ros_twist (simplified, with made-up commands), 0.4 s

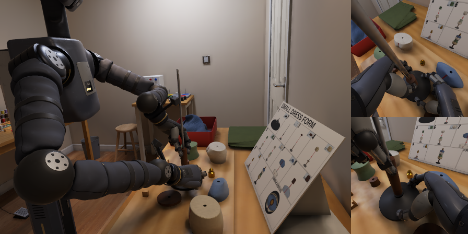R 444 -107 834, -5 67 -74, 98 18 9, 71, tips 20 3 124, 24 88 125, 8 89 125, -10 40 65, -21 39 58. L 439 -75 930, 18 -36 -92, -60 -78 18, 19, tips 15 -30 124, 24 -63 125, 6 -64 125, -10 -40 63, -21 -39 57. Base. Camera 394 -878 1270, 3 97 -25, 100 -5 -8

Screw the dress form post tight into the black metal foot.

right_twist: {linear: {x: 0.000, y: 0.000, z: 0.000}, angular: {x: 0.00, y: 0.00, z: 0.00}}
right_gripper: {position: 0.068}
right_thumb: {thumb_x: 0.000, thumb_y: 0.000, thumb_z: 0.000}
right_index: {index_x: 0.000, index_y: 0.000, index_z: 0.000}
right_middle: {middle_x: 0.000, middle_y: 0.000, middle_z: 0.000}
right_ring: {ring_x: 0.000, ring_y: 0.000, ring_z: 0.000}
right_little: {little_x: 0.000, little_y: 0.000, little_z: 0.000}
left_twist: {linear: {x: 0.004, y: 0.002, z: -0.002}, angular: {x: 0.00, y: 0.01, z: -1.81}}
left_gripper: {position: 0.004}
left_thumb: {thumb_x: 0.000, thumb_y: 0.009, thumb_z: 0.004}
left_index: {index_x: 0.001, index_y: -0.001, index_z: 0.003}
left_middle: {middle_x: 0.002, middle_y: -0.004, middle_z: 0.004}
left_ring: {ring_x: 0.000, ring_y: 0.001, ring_z: -0.009}
left_little: {little_x: -0.001, little_y: -0.001, little_z: -0.008}
cmd_vel: {linear: {x: 0.000, y: 0.000}, angular: {z: 0.000}}
